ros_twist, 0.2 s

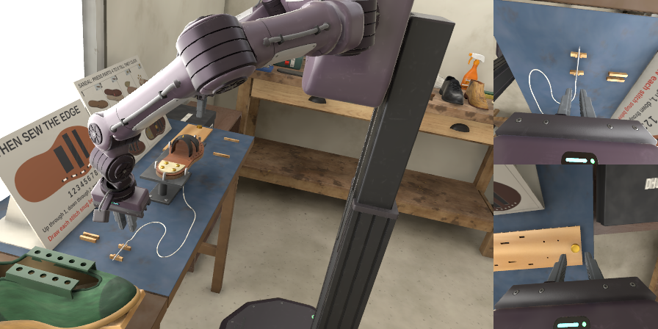R 518 -473 71, 0 0 -100, -1 -100 0, 34. L 457 297 60, 0 -34 -94, 100 -1 0, 14. Base. Camera 109 1043 646, 12 -89 -44, -97 -20 14

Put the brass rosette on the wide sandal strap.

right_twist: {linear: {x: 0.003, y: 0.004, z: -0.110}, angular: {x: 0.00, y: 0.00, z: 0.00}}
right_gripper: {position: 0.035}
left_twist: {linear: {x: 0.000, y: 0.000, z: 0.000}, angular: {x: 0.00, y: 0.00, z: 0.00}}
left_gripper: {position: 0.014}
cmd_vel: {linear: {x: 0.000, y: 0.000}, angular: {z: 0.00}}
